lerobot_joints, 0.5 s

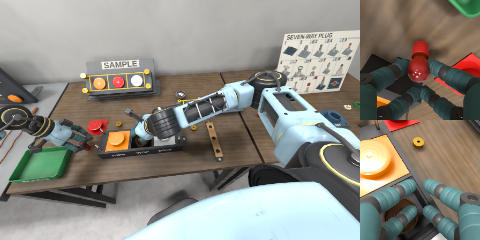R joints 75 38 -94 128 33 -69 145, 451 -3 84, 59 34 -73, 64 -75 18, 7, tips 18 -12 131, 19 11 131, -19 11 131, -19 -11 131. L joints 83 58 -92 97 -81 67 55, 503 207 55, 5 -34 -94, 95 31 -6, 15, tips 18 15 129, 19 -17 130, -19 -3 130, -19 5 130. Torso joints 691. Base. Camera 121 -29 532, 54 -25 -80, -41 -91 0
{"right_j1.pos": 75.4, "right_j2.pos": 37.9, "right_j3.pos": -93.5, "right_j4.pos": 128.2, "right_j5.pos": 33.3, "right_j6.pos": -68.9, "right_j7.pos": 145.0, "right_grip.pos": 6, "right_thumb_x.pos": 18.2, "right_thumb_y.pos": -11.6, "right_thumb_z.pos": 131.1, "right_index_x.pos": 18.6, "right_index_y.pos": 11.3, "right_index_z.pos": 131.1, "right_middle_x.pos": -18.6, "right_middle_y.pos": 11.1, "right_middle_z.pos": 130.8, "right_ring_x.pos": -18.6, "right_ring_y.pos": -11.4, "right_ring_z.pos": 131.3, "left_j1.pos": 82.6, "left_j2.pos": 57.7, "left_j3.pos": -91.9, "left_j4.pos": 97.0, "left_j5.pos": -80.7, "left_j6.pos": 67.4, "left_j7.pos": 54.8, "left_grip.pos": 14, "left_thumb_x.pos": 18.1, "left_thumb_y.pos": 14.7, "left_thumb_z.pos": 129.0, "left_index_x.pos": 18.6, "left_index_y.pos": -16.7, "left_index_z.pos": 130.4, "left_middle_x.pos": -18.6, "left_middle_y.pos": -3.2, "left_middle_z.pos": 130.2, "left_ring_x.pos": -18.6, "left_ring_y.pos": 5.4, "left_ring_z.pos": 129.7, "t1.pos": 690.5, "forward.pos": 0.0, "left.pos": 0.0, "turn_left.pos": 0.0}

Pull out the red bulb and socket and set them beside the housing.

{"right_j1.pos": 75.2, "right_j2.pos": 37.7, "right_j3.pos": -93.7, "right_j4.pos": 127.8, "right_j5.pos": 32.9, "right_j6.pos": -69.0, "right_j7.pos": 145.1, "right_grip.pos": 6, "right_thumb_x.pos": 18.2, "right_thumb_y.pos": -11.4, "right_thumb_z.pos": 131.2, "right_index_x.pos": 18.6, "right_index_y.pos": 11.6, "right_index_z.pos": 131.2, "right_middle_x.pos": -18.6, "right_middle_y.pos": 12.0, "right_middle_z.pos": 131.2, "right_ring_x.pos": -18.6, "right_ring_y.pos": -11.3, "right_ring_z.pos": 131.4, "left_j1.pos": 81.6, "left_j2.pos": 57.2, "left_j3.pos": -92.6, "left_j4.pos": 96.3, "left_j5.pos": -81.5, "left_j6.pos": 66.1, "left_j7.pos": 54.5, "left_grip.pos": 0, "left_thumb_x.pos": 19.1, "left_thumb_y.pos": -19.3, "left_thumb_z.pos": 106.9, "left_index_x.pos": 18.6, "left_index_y.pos": 33.3, "left_index_z.pos": 82.4, "left_middle_x.pos": -18.6, "left_middle_y.pos": 41.4, "left_middle_z.pos": 77.2, "left_ring_x.pos": -18.6, "left_ring_y.pos": -39.0, "left_ring_z.pos": 79.4, "t1.pos": 690.8, "forward.pos": -0.1, "left.pos": 0.0, "turn_left.pos": 0.0}
